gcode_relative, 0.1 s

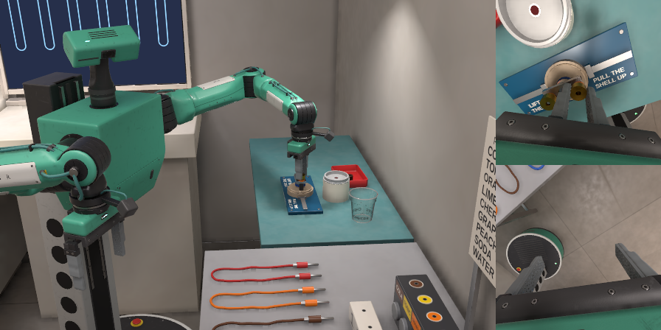R 423 -549 256, 0 0 -100, 0 -100 0, 110. L 536 344 91, 0 0 -100, -17 -98 0, 23. Base. Camera 1022 -1252 812, -36 85 -38, 92 38 -2

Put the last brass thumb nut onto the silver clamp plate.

T2 G91 G1 X0.0 Y0.4 Z-0.2 A-0.1 B0.2 C-11.8 S0.0
